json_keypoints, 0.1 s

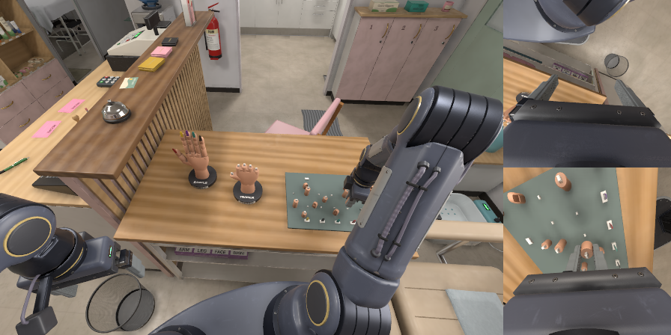R 350 -475 70, 1 -1 -100, -83 55 -1, 21. L 221 213 292, 0 0 -100, 0 100 0, 110. Camera 46 -22 738, 63 -18 -76, -27 -96 0
{"right": {"points": [348.9, -474.3, 190.3, 367.0, -486.5, 70.5, 332.4, -463.6, 70.1]}, "left": {"points": [220.8, 212.6, 411.9, 220.5, 277.8, 292.0, 220.6, 147.8, 291.7]}}

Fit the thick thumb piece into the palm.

{"right": {"points": [375.3, -422.2, 218.5, 383.9, -428.2, 98.5, 367.0, -416.8, 98.5]}, "left": {"points": [220.8, 213.2, 411.8, 220.5, 278.3, 291.8, 220.7, 148.3, 291.8]}}
